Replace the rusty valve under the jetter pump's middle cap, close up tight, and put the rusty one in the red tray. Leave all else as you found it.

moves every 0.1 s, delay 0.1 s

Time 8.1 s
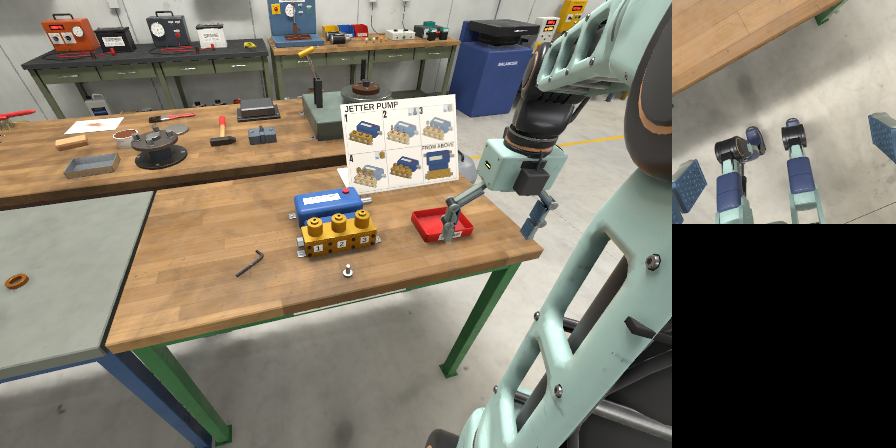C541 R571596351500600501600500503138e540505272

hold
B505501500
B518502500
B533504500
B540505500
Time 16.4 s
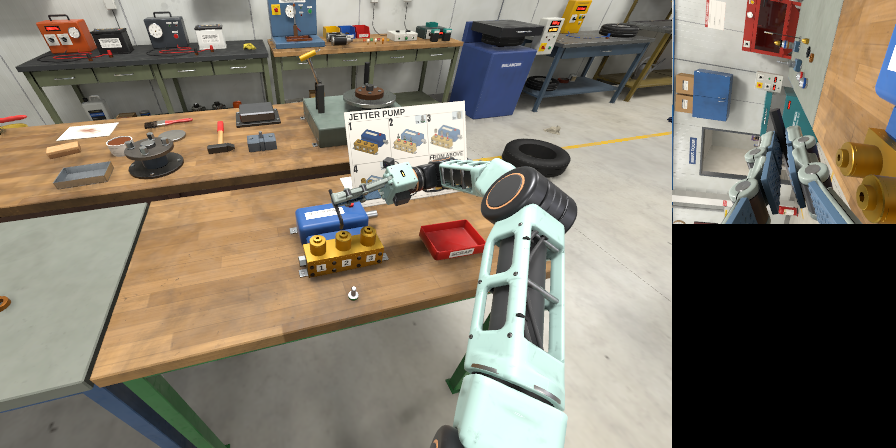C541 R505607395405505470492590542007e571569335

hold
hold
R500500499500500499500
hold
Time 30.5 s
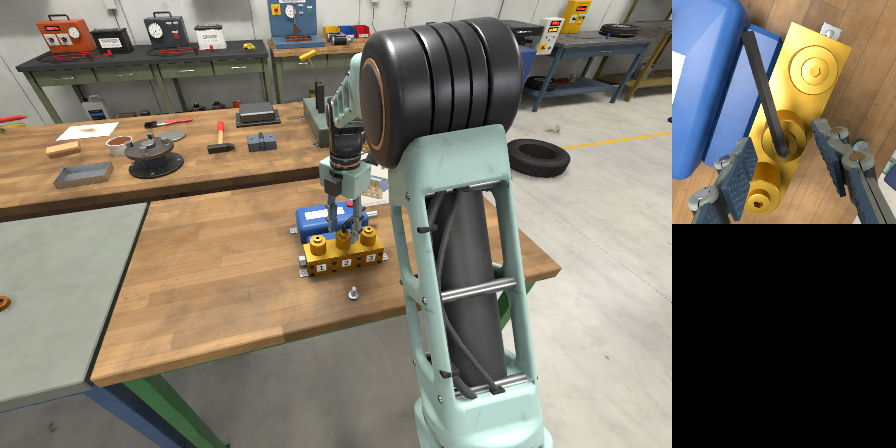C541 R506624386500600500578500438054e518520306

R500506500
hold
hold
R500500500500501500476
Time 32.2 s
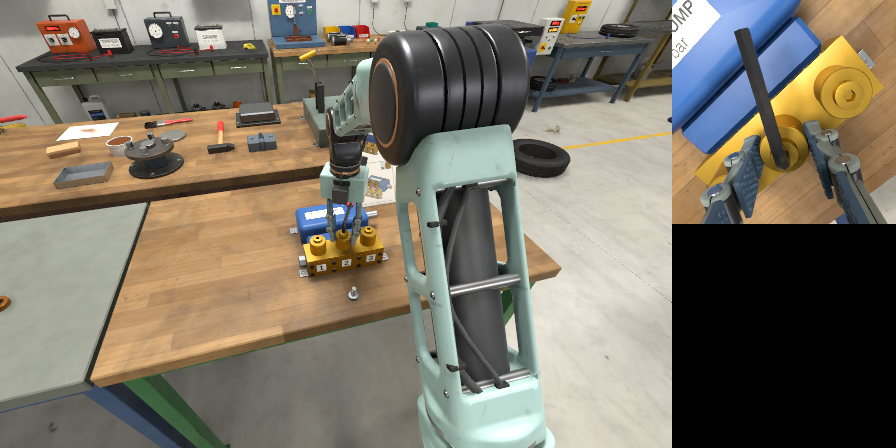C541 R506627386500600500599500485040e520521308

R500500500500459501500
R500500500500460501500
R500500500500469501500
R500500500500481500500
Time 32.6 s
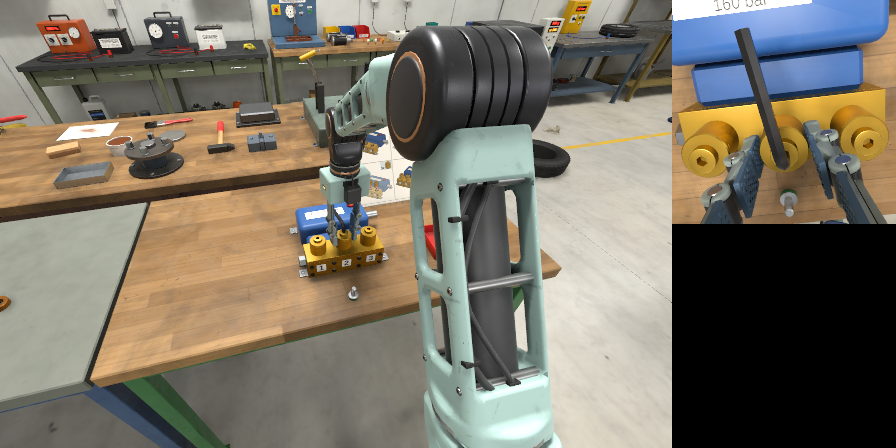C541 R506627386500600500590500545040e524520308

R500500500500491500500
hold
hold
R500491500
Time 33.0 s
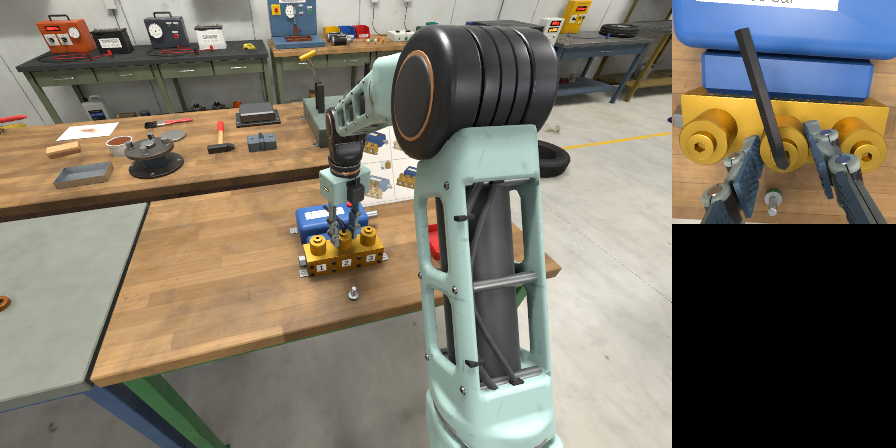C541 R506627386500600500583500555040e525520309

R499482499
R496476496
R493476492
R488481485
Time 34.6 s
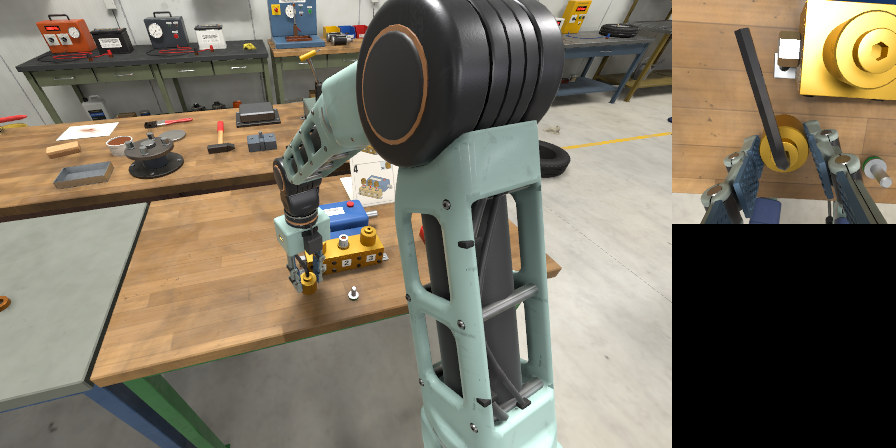C541 R485639360500600500584500555040e519515298

R500511499e494503504
R500505500
R501501500
hold
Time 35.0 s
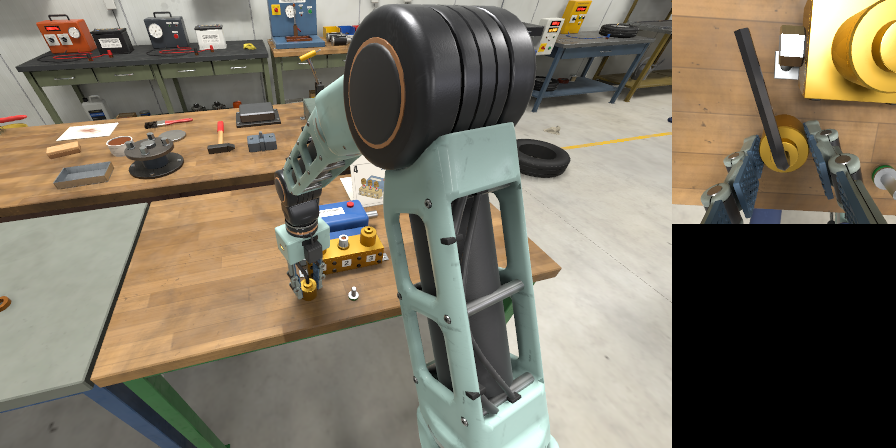C541 R485643359500600500584500555040e516517300

hold
R500500499500500500514
hold
R500500500
hold
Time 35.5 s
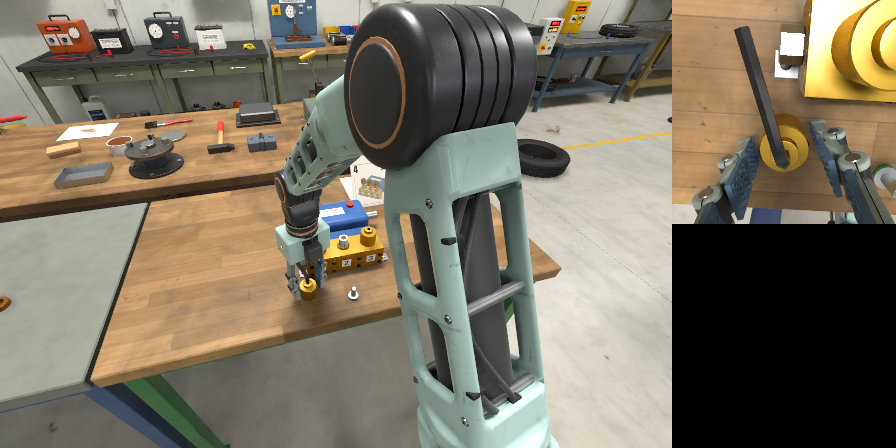C541 R485643359500600500584500555054e516517300

R500496500
R500488500
R501479501
R502471503500501500500
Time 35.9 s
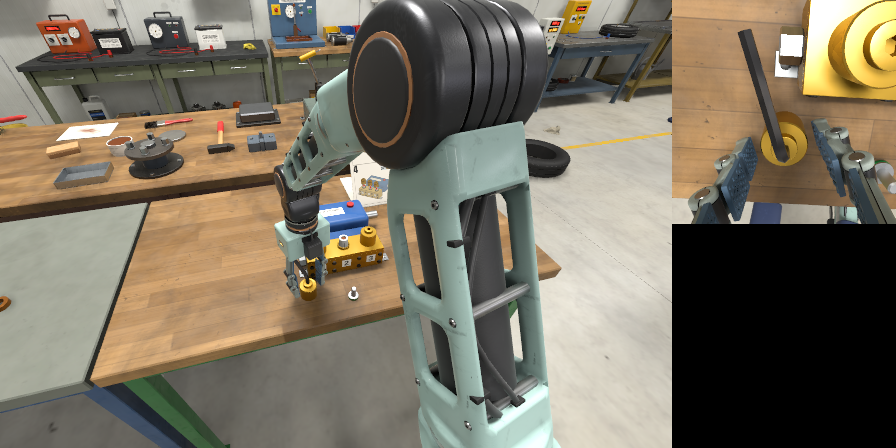C541 R485640359500600500584500555054e517516299

R505469507500503500500
R510471513500504500500
R515476519499506500482
R520478525499509500500
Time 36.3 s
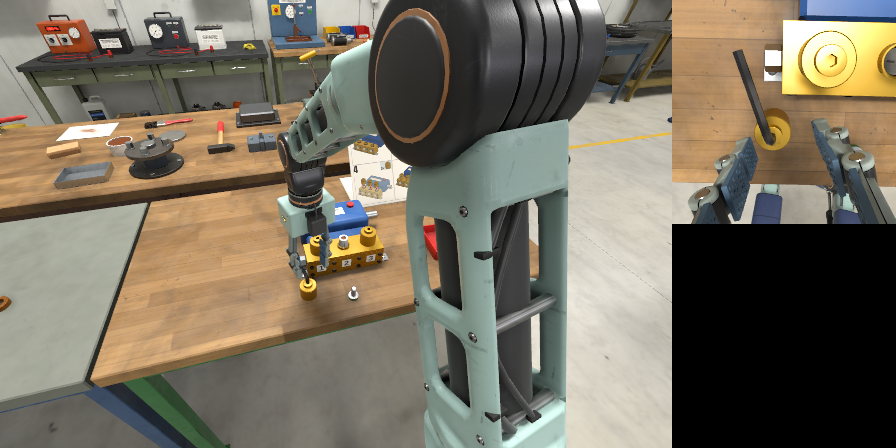C541 R488627364500600500586500551054e520513295

R524483529500510500500
R526488532500511499500
R525494531500511499500
R523500529500510500500
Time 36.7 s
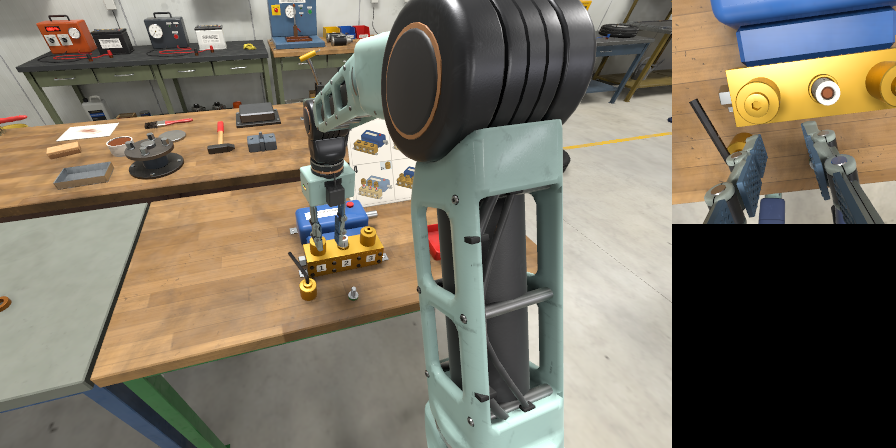C541 R498620376500600499593500536036e522515299

R518505522501508500500
R513509515501506500500
R507508509
R503504504
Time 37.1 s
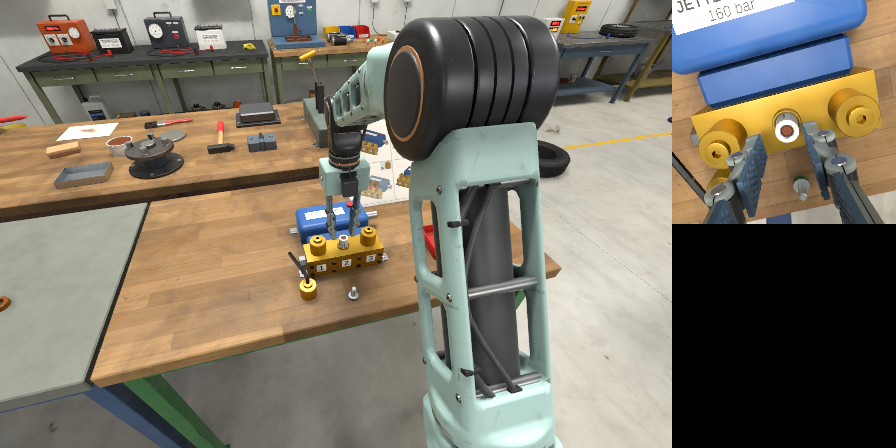C541 R506622385500600500597500526036e523519306

hold
hold
hold
R499507500
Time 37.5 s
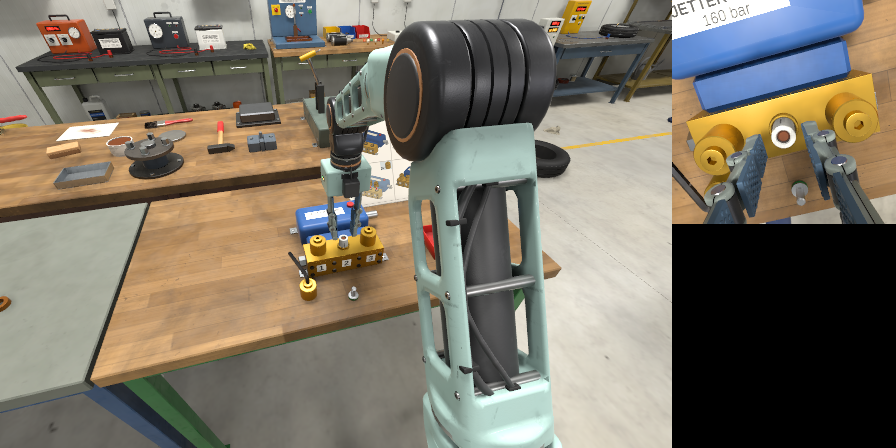C541 R506623386500600500597500526036e523519307

R499513500
R500514499
R500511499
R500506500
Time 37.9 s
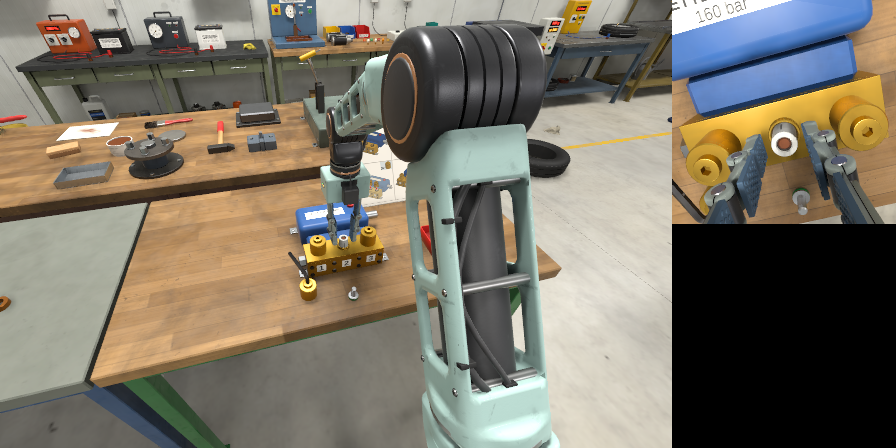C541 R506627386500600500597500526036e523520308

R500502500
hold
R500500500500501500476
hold
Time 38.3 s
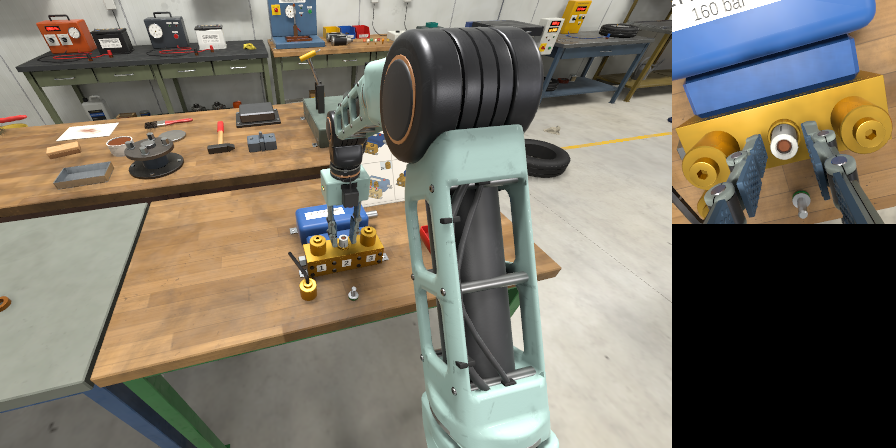C541 R506628386500600500597500526036e523521308

hold
hold
hold
hold
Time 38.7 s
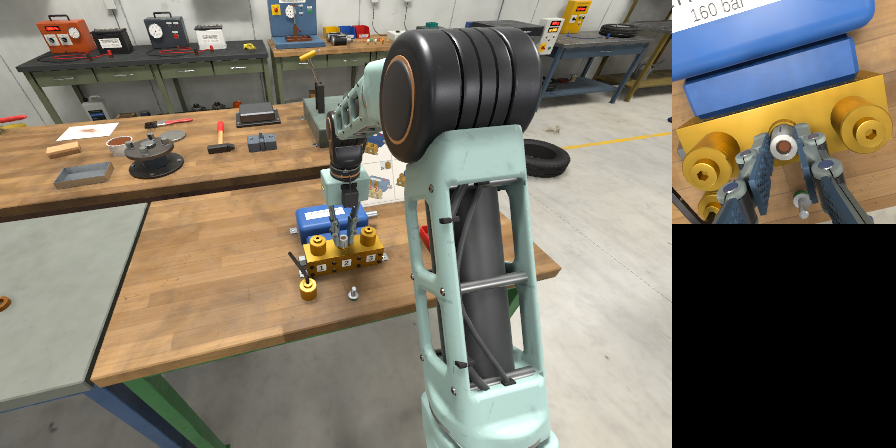C541 R506629386500600500597500525022e523521309

hold
hold
R500491500
R500482500
R502477499
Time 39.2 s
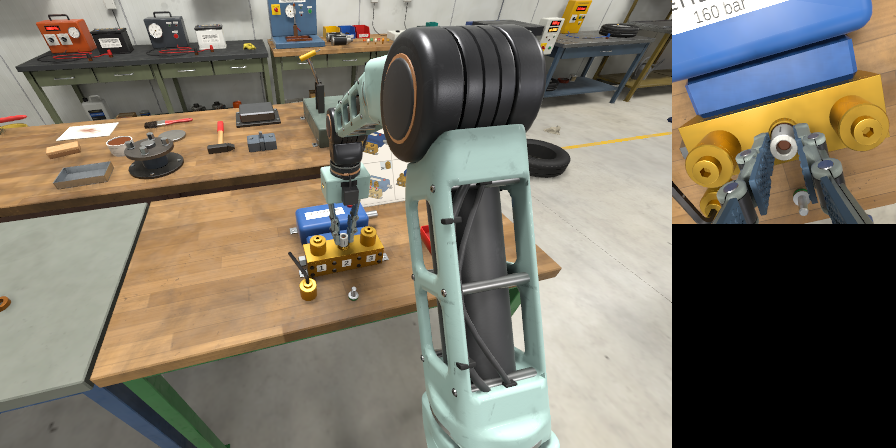C541 R506626386500600500597500525022e523520308

R504476498
R509481495
R514487491
R521494488
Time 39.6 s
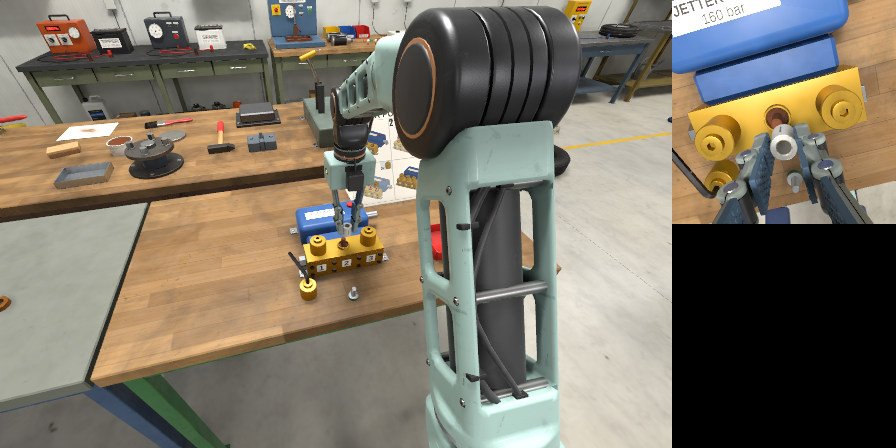C541 R509617384500600500597500525022e525517304

R525500485
R525507485
R522515486
R518525489
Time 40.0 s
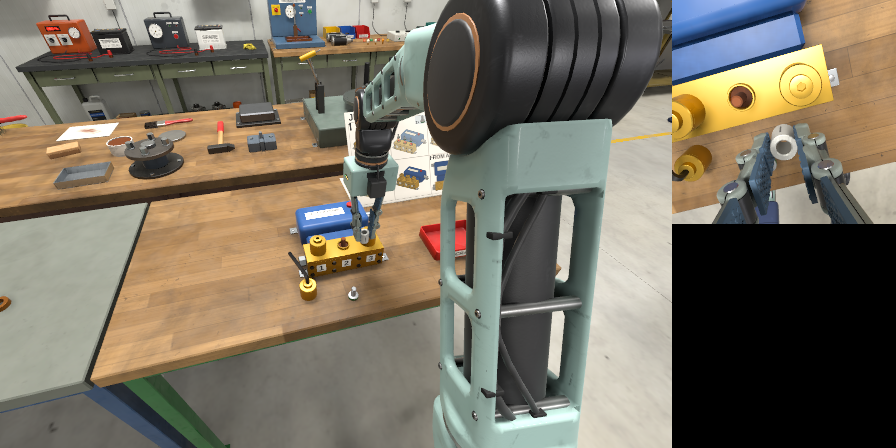C541 R519618378499600500597500525022e528514298

R516533491
R514539492
R512540493
R507532495
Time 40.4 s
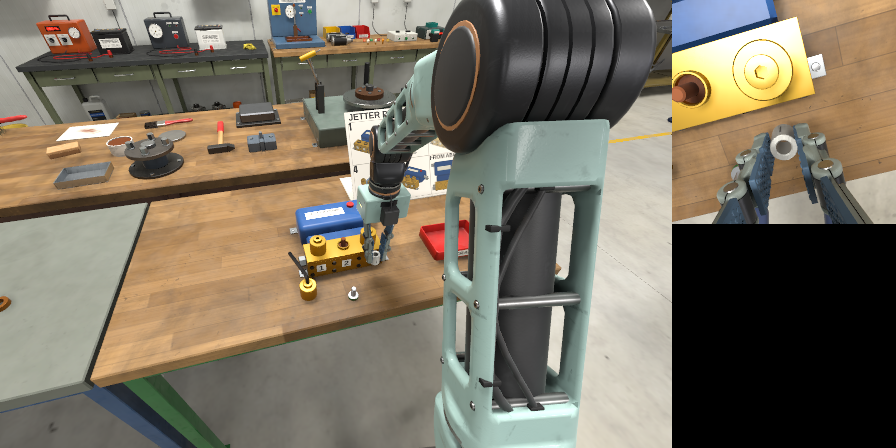C541 R526634374500600500597500525022e530515300

R503522497
R501515499
R501512500
R500507500
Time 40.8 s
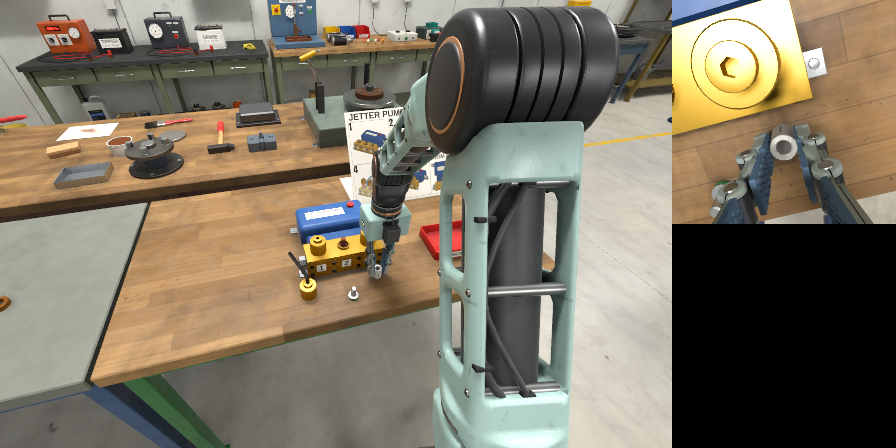C541 R527643373500600500597500525022e531517305

hold
hold
R500500500
R500500500500500500514
hold
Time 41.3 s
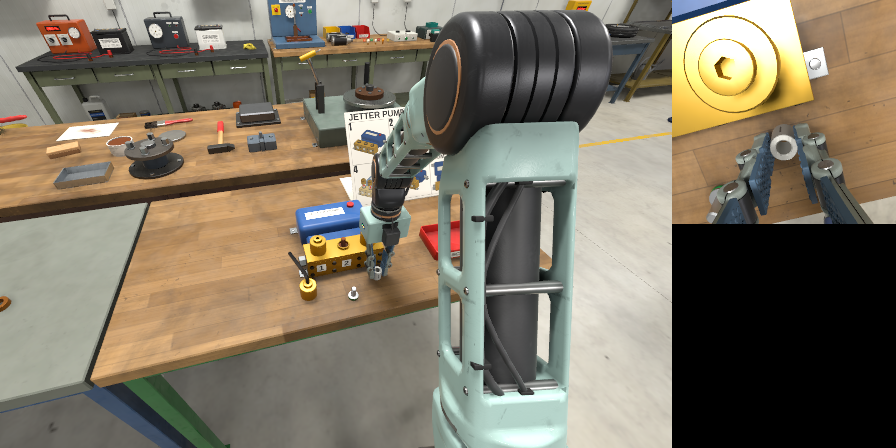C541 R527644373500600500597500525022e531518306

hold
hold
R500499500
R500491501
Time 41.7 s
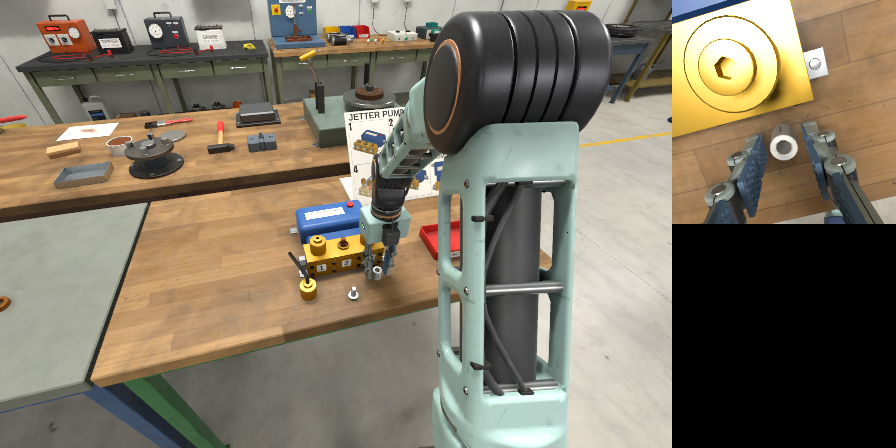C541 R527644373500600500597500525036e531518306

R498481502
R493471504
R488464507500500500490
R484462510
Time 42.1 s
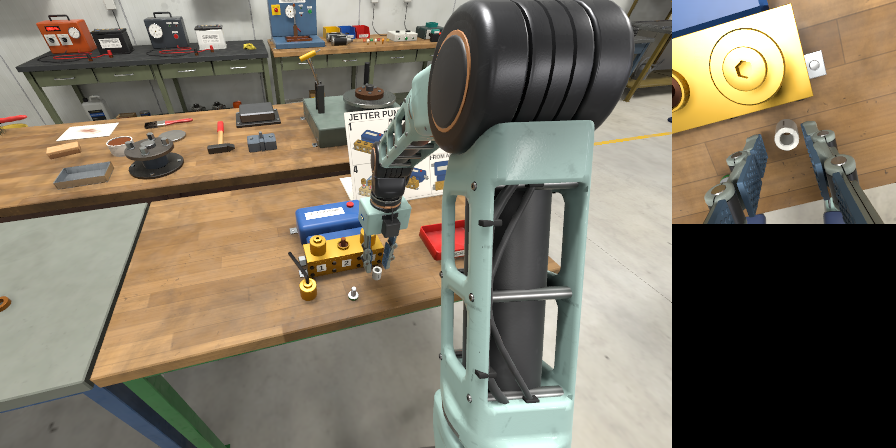C541 R526636374500600500597500525036e530516302

R482464511
R480473512
R478483514
R475495515
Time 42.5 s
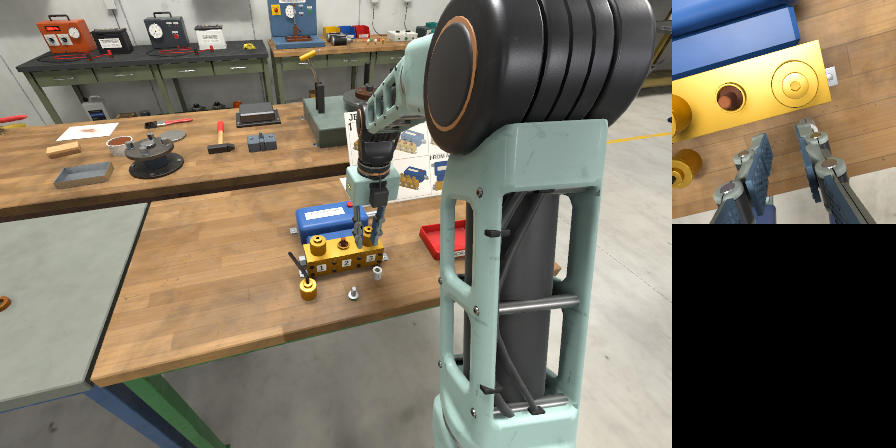C541 R518621378500600501597500525026e528514299

R474502516
R478508513
R485511509
R492508504
